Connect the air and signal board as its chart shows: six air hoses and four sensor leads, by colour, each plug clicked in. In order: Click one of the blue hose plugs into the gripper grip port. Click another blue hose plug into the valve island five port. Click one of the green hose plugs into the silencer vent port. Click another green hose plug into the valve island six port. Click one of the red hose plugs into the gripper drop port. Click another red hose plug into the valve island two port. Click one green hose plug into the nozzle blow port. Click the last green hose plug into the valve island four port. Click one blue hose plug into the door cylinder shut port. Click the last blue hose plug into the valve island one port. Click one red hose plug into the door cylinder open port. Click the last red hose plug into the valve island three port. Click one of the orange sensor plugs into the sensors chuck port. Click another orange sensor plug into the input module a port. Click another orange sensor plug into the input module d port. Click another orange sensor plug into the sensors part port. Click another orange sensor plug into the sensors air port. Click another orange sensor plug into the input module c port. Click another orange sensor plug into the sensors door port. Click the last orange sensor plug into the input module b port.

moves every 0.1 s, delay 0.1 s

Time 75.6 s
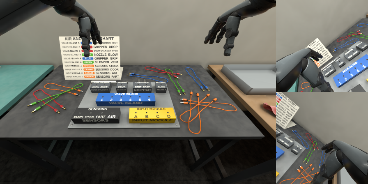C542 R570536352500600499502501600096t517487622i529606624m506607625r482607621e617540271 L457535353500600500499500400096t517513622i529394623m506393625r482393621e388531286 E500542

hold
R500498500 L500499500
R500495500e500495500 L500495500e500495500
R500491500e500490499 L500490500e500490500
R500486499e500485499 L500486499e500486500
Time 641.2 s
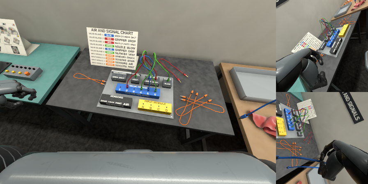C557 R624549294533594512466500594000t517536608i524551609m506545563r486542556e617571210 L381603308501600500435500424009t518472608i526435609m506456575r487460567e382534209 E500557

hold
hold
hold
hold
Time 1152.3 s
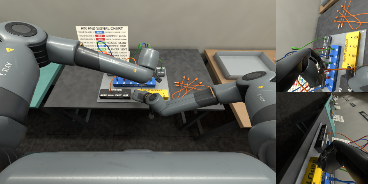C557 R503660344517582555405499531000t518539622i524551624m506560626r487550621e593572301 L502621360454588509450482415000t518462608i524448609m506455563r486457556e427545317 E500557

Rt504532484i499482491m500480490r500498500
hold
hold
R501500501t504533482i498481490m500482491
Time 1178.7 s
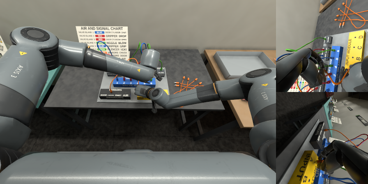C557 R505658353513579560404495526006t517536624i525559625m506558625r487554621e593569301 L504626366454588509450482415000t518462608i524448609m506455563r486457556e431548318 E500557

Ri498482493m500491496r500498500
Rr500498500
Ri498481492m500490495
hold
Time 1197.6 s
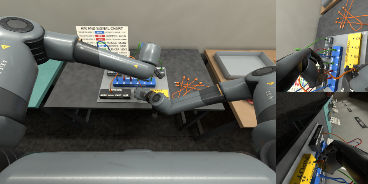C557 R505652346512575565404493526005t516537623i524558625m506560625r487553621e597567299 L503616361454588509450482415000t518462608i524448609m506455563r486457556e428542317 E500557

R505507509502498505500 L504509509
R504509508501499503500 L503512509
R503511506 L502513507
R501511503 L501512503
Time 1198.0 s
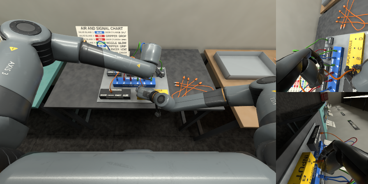C557 R507654349503574567404484522005t516537623i524558625m506560625r487553621e600571295 L504620365453588508450482416000t518462608i524448609m506455563r486457556e430545318 E500557

R500509501t509533483i498477489 L501510501
R500507499 L500507500
hold
R501504500 L500501500
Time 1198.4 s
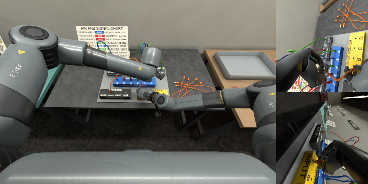C557 R507658350503574567404484522005t516537623i524558625m506560625r487553621e599574294 L505624366453588509450482415000t518462608i524448609m506455563r486457556e432547318 E500557

hold
hold
R500501501
R500499502500500500500
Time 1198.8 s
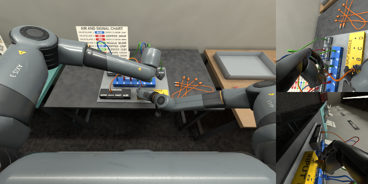C557 R507658351503574567404484522005t516537623i524558625m506559625r487553621e599574294 L505624366454588509450482415000t518462608i524448609m506455563r486457556e432548318 E500557

R499499505501500500500
R498499507e496499504
R498500505e496499504
R499501502e498501501
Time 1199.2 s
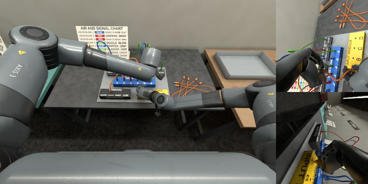C557 R507657352503574568404483522005t518537623i524558625m506558625r487553621e599574294 L505624366454588509450482415000t518462608i524448609m506455563r486457556e432547318 E500557

R499502500e498502500
R499503501e498502501
R499503503
R499503504
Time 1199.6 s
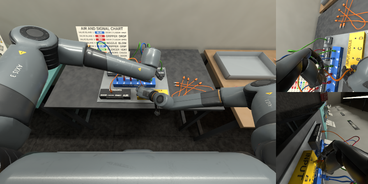C557 R506658353503573568404483522005t517537623i524558625m506558625r487553621e598574295 L505624366454588509450482415000t518462608i524448609m506455563r486457556e432548318 E500557

R498503504500500500500
R499503504
R499503504
R499503504
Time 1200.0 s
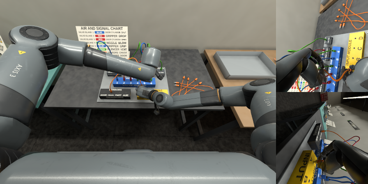C557 R506658354503573568404484522005t517537623i524558625m506559625r487553621e597574296 L505624366454588509450482415000t518462608i524448609m506455563r486457556e432547318 E500557

R499503501
R500503499
R500504499
R500504500
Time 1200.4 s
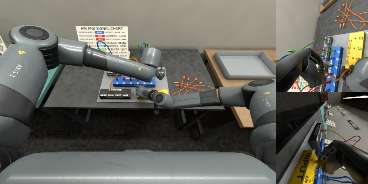C557 R506658354503573568404483522005t517537623i524558625m506559625r487553621e597575296 L505624366454588509450482415000t518462608i524448609m506455563r486457556e432547318 E500557

R500504500
hold
R500503501
Rt507533484m500486492
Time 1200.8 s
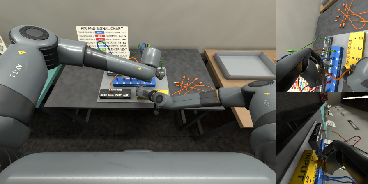C557 R506659354503573568404483522005t517537623i524558625m506559625r487553621e597575296 L505624366454588509450482415000t518462608i524448609m506455563r486457556e432547318 E500557

hold
hold
Rt504518494i499490496r499507500
Rt505521492i499489495
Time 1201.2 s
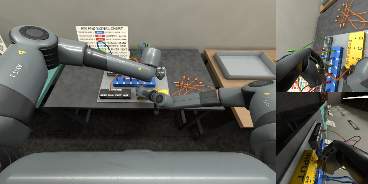C557 R506659354503573568404483522005t517537623i524558625m506559625r487553621e597576296 L505624366454588509450482415000t518462608i524448609m506455563r486457556e432547318 E500557

Rt505522492r499507499
Rt505522492r499508499
Rr499509500
Rt504521493i499490496r499510501
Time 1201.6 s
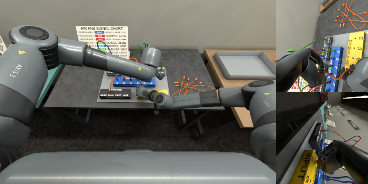C557 R506659354503573568404483522005t517536623i524558624m506558624r486561620e597575296 L505624366454588509450482415000t518462608i524448609m506455563r486457556e432547318 E500557

Rt504520493r499511501
hold
hold
R500503501499500500500
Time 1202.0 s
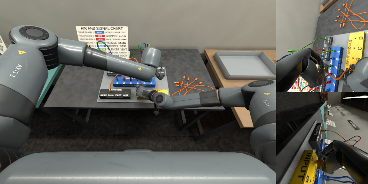C557 R506659354503573568404483522006t517536623i524558624m506558624r485574621e597575296 L505624366454588509450482415000t518462608i524448609m506455563r486457556e432547318 E500557

R500504502497500500500
R500505503494500498500
R499505504492501498500
R500506502495499503500
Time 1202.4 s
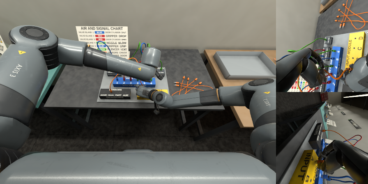C557 R506659355504576565404485523006t516535624i524557624m506557624r485575621e596574297 L505624366454588509450482415000t518462608i524448609m506455563r486457556e432547318 E500557

R503507500500497508500
R505508498505497506500
R504509496509499502500
R500509496509501497500
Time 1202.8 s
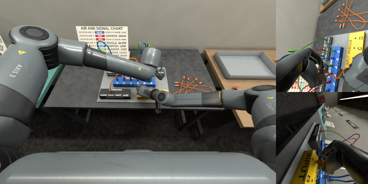C557 R506659355497576565404479520005t516535623i524557624m506558624r485575621e599579292 L505624366454588509450482415000t518462608i524448609m506455563r486457556e431547318 E500557

R497509497505503493500
R497508500499504491500
R498508502493504491500
R500508503490502496500
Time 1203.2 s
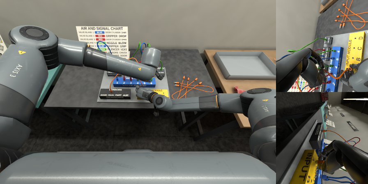C557 R506660354505570571404485522005t515535623i524557624m506558624r485575621e597580293 L505624366454588509450482415000t518462608i524448609m506455563r486457556e432547319 E500557

R502508504489500502500
R505509503493498507500
R506509501498496509500
R505509499502498503500
